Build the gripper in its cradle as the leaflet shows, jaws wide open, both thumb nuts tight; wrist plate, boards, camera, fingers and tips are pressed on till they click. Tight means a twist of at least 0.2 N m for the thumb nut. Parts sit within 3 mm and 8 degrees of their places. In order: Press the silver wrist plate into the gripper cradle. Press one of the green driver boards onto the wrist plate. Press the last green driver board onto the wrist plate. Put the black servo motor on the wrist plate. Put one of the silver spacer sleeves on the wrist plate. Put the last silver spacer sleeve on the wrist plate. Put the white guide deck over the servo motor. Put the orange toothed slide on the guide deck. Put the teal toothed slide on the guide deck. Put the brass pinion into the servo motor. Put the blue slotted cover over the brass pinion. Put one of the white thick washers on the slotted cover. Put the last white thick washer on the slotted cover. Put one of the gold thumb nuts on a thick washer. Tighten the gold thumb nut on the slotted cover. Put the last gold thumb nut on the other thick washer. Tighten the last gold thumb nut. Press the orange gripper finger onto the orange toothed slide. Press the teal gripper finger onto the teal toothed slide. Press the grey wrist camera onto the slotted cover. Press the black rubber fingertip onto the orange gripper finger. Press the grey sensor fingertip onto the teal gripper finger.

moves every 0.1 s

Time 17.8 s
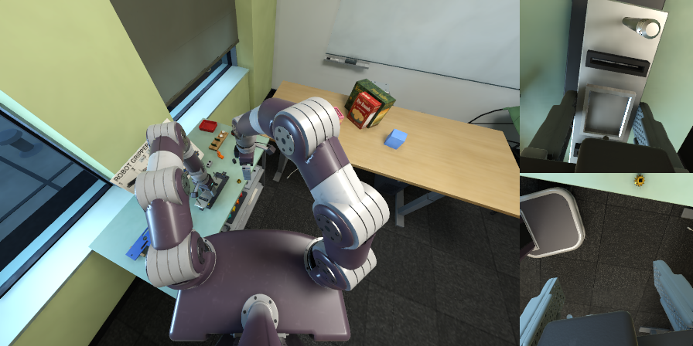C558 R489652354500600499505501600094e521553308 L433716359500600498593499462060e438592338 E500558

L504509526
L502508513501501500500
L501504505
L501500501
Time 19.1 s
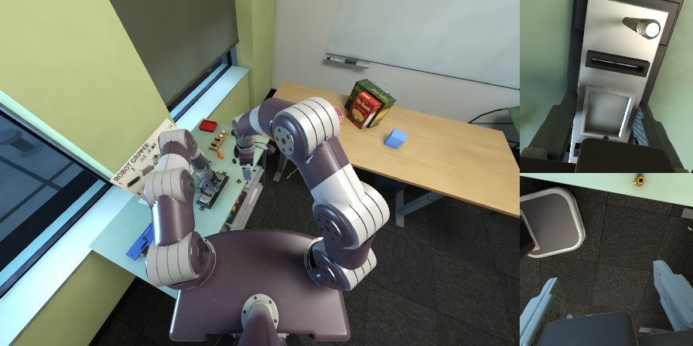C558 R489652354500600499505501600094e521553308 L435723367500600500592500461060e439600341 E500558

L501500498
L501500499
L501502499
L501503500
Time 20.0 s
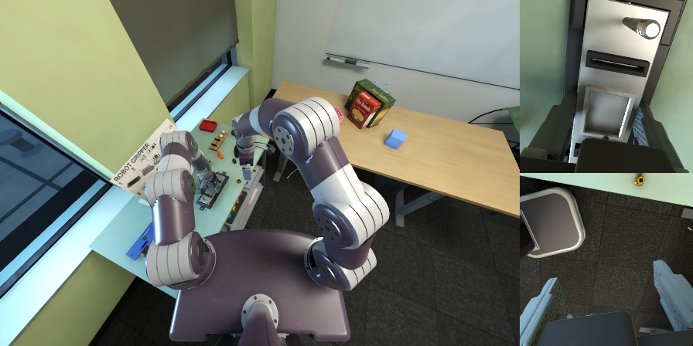C558 R489652354500600499505501600094e521553308 L435724367500600500592500461060e439602341 E500558

L501506500
L501509500
L501511500
L501511500
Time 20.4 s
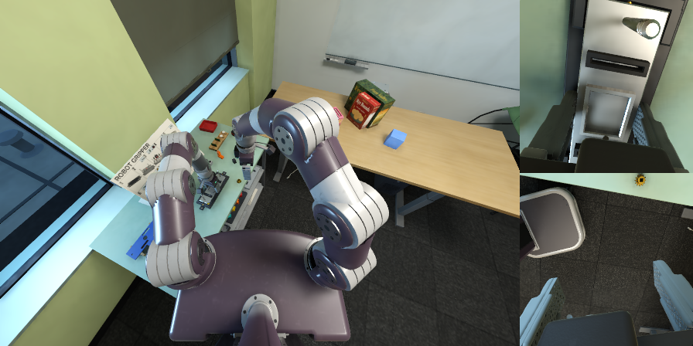C558 R489652355500600499505501600094e520553310 L434725368500600500592500461060e439603343 E500558

L501510500
L501506500
L501503500
L501502500
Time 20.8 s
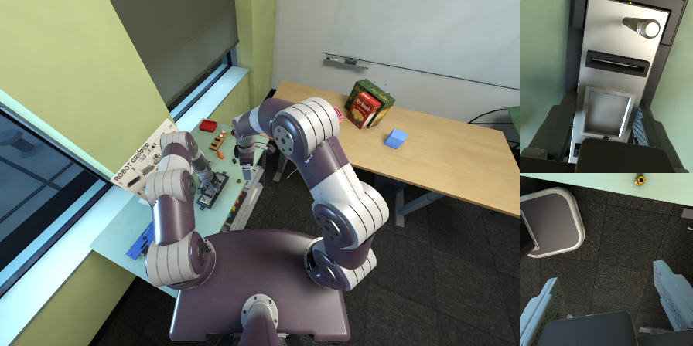C558 R489652355500600499505501600094e521553309 L434725367500600500592500461060e439602342 E500558

hold
hold
L501499500
L501496500
L501495500
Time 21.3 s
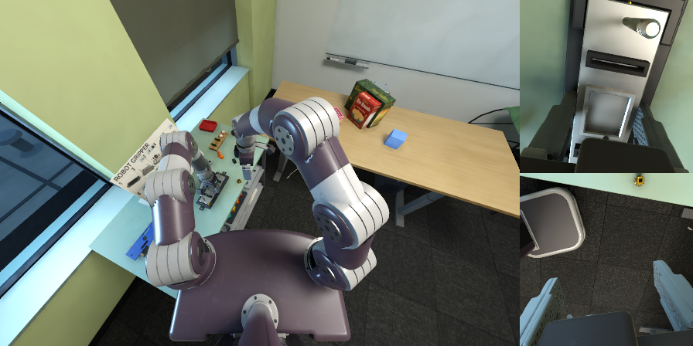C558 R489652354500600499505501600094e521553308 L435725366500600500592500461060e439602341 E500558

hold
hold
L501496500
L501499500500500500512
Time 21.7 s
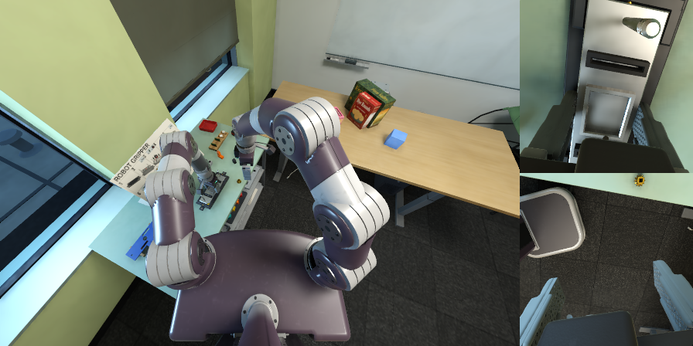C558 R489652354500600499505501600094e521553308 L435725367500600500592500461061e439602341 E500558

hold
hold
hold
L501498498
L501490498
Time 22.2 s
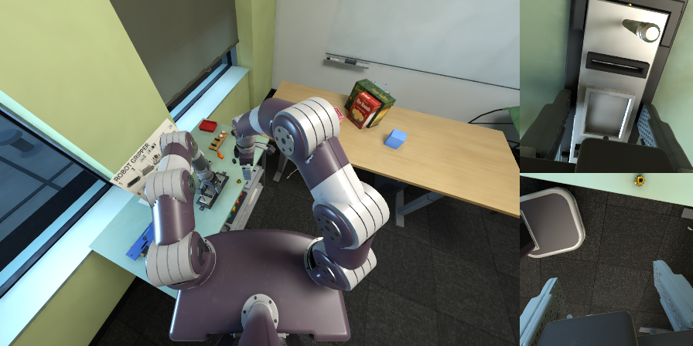C558 R489652354500600499505501600094e521553308 L435724367501600500592499461072e439602341 E500558

L501480500
L499468509
L497459518
L496458523
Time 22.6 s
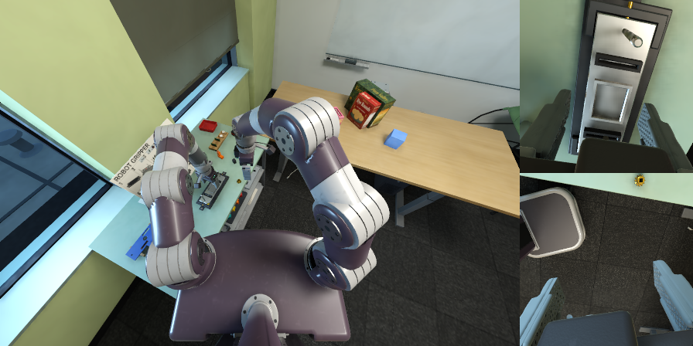C558 R489652354500600499505501600094e521553308 L434712371500600500592500461072e440592340 E500558

L496464523499500500522
L497473517
L498481512
L500491505
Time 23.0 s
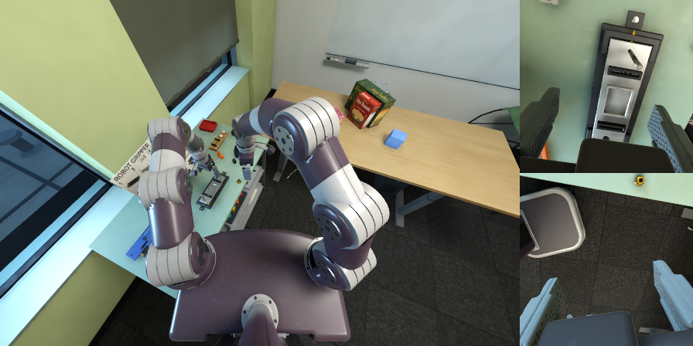C558 R489652354500600499505501600094e521553308 L432701378500600499592499461094e440586339 E500558

L501497501
hold
hold
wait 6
B501499502
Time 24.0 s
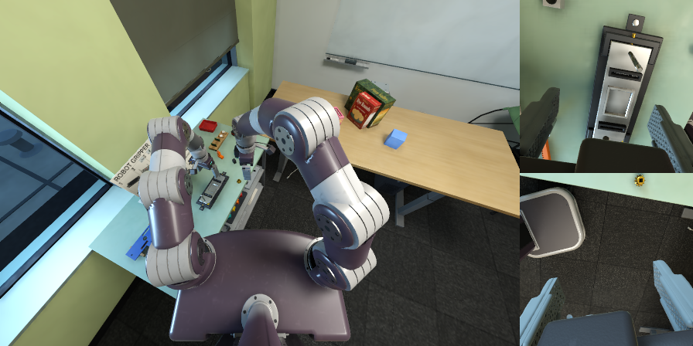C558 R489652354500600499505501600094e521553308 L432700379500600499592499461094e440586339 E500558

B503497507
L501499499 B505493516
B508489525
B512486534
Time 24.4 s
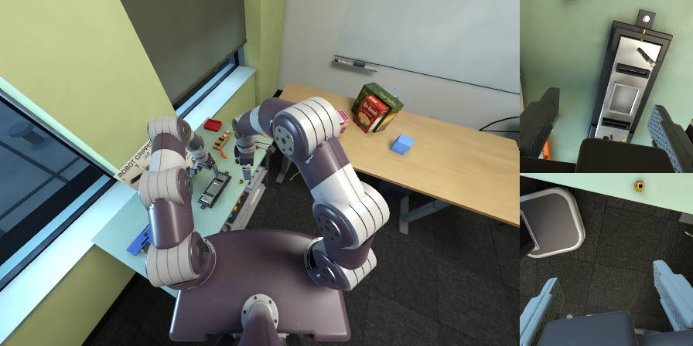C558 R490652354500600499505501600094e521553308 L433700379501600499592499461094e441586339 E500558

B515483542
B517479549
B520476557
B523474563
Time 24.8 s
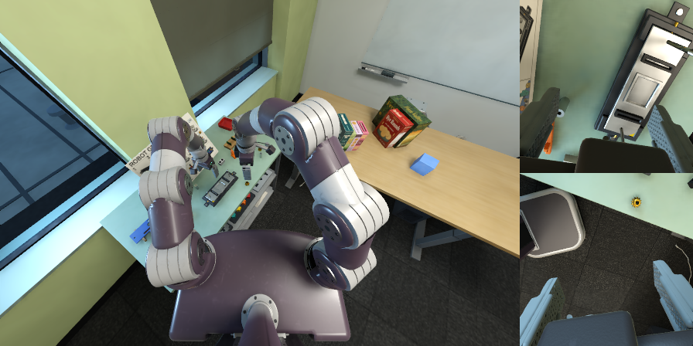C558 R489652354500600499505501600094e521553307 L432700379500600499592499461094e441586339 E500558

B525472569
B526470573
B528469578
B530467582
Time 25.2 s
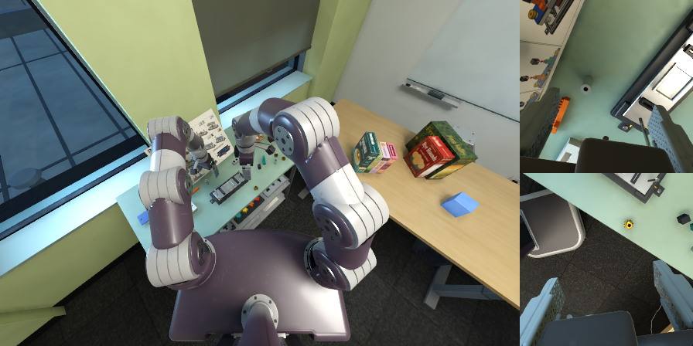C558 R489652354500600499505501600094e521553306 L432700379500600499592499461094e441586340 E500558

B530466583
B530466584
B531466584
B531466584
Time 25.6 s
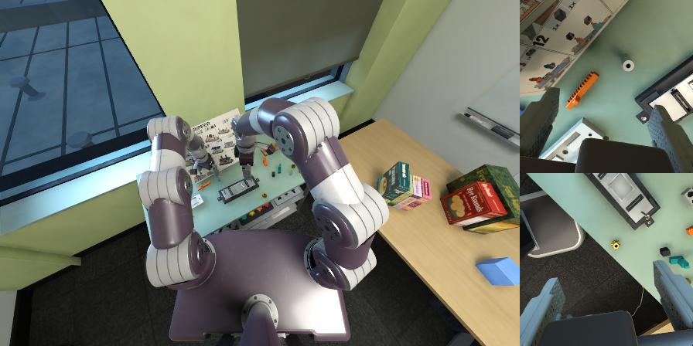C558 R489652354500600499505501600094e520553306 L432700379500600499592499461094e440586339 E500558

B530467582
B529468580
B528469578
B526471572
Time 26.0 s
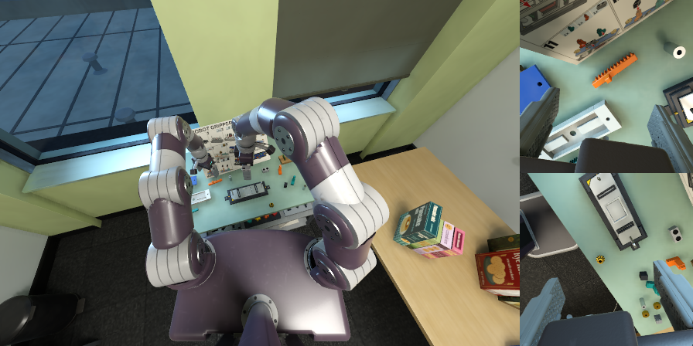C558 R489652354500600499505501600094e520553306 L432700379500600499592499461094e440586339 E500558

B524472567
B521474561
B519477556
B517480548
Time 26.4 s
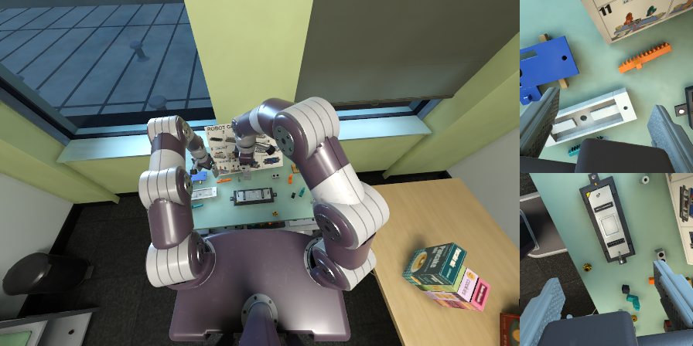C558 R489652354500600499505501600094e520553307 L432700379500600499592499461094e440586339 E500558

B515483541
B511487532
B508491523
B505494514
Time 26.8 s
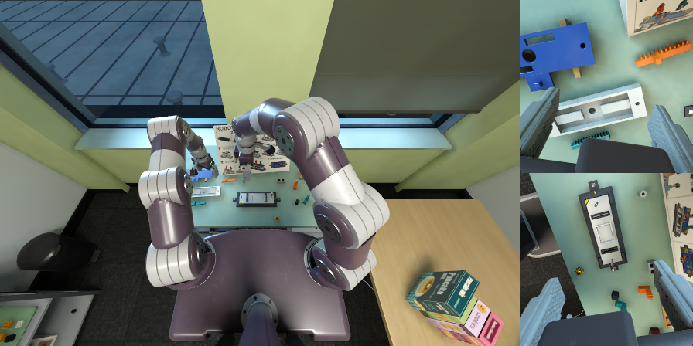C558 R489652354500600499505501600094e521553307 L432700379500600499592499461094e440586338 E500558

hold
hold
hold
R507503502500502500460
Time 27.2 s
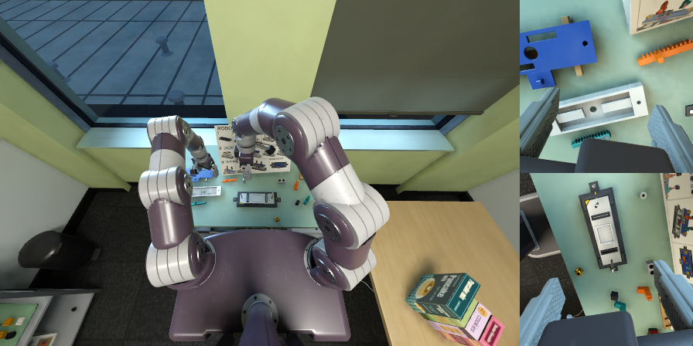C558 R489652354500600499505501600094e521553308 L432700379500600499592499461094e440586339 E500558

R515507506500504500460
R526513510500507500460
R534518513500510500467
R541522516501514500500
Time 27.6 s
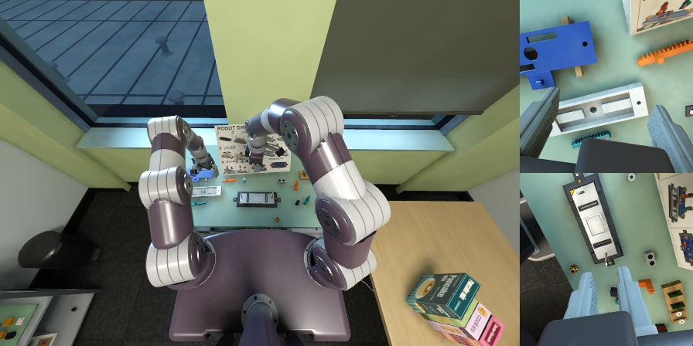C558 R501658359500600499517501599025e524555312 L432700379500600499592499461094e440586339 E500558

R545524518501518500500
R546525519501521500500
R546525519500522499500
R546525519500523499500
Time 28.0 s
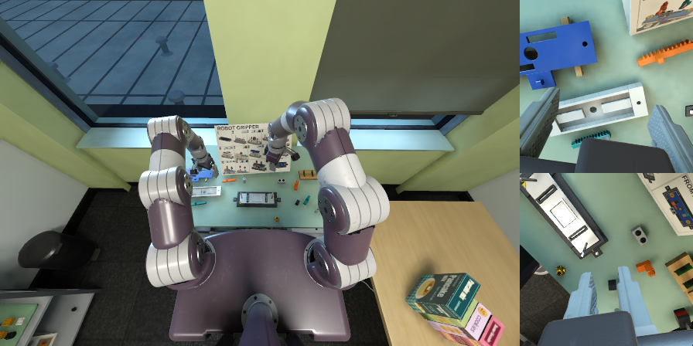C558 R519669368500600498546502589025e532561320 L432700379500600499592499461094e440586339 E500558

R545525518501524499500
R545525519501525499500
R544524519501525500500
R544525519501525500500
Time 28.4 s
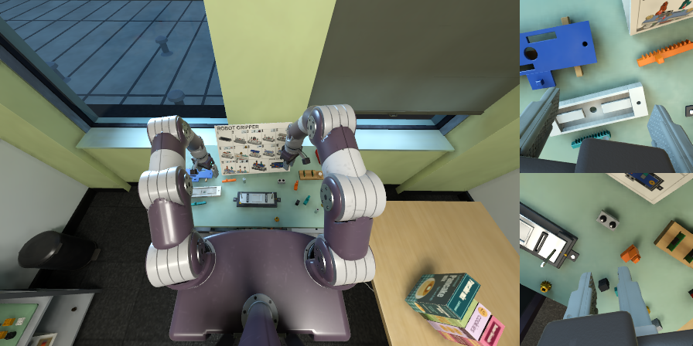C558 R538680376499600498574502567025e542570329 L432700379500600499592499461094e440586338 E500558

R545526518501525499500
R545526518501525499500
R544526519501524499500
R545526520501523499500
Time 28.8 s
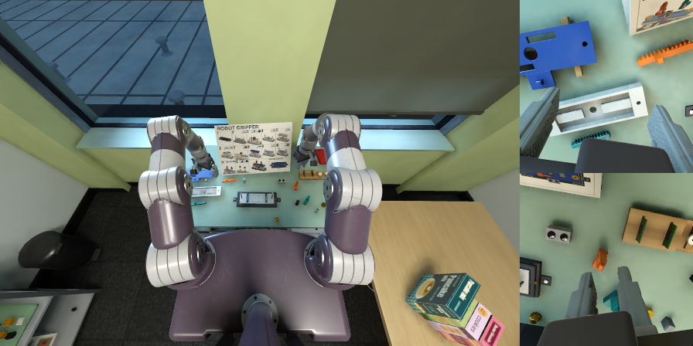C558 R556692384499600498593501537025e553582336 L432700379500600499592499461094e439586338 E500558

R545527519501522499500
R544528518501520499500
R542528517501517499500
R535525515501513499500
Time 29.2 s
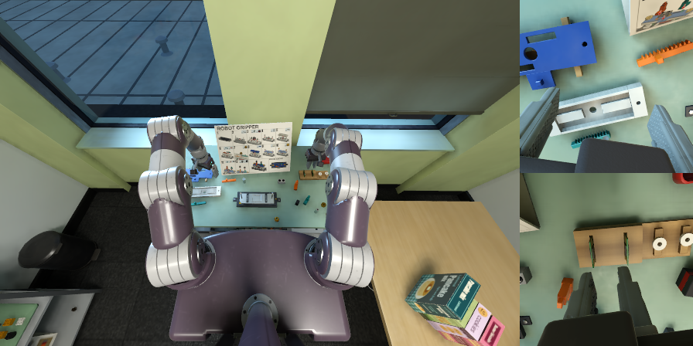C558 R574704392499600498599501511025e563598340 L432700379500600499592499461094e439586338 E500558

R527521512502510499500
R517517507502506499500
R508513503
R502507500
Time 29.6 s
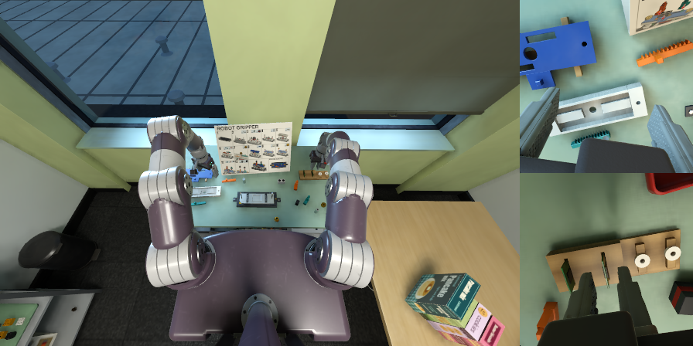C558 R580711395499600499600501504025e568610341 L432700379500600499592499461094e439586338 E500558

hold
hold
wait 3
R499499500
hold
